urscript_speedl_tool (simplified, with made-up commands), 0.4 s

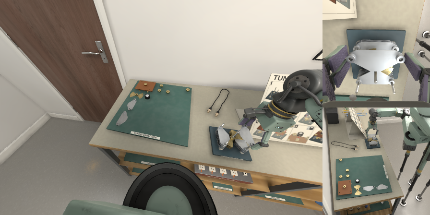R 359 398 213, 0 100 0, -16 0 -99, 96. Base. Camera 494, 0 74 67, 100 0 0

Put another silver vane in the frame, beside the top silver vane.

speedl(in_tool([0.000, 0.000, 0.051, 0.00, 0.00, 0.00]), a=5)
rq_move(69)
set_base([0.000, 0.000, 0.000])
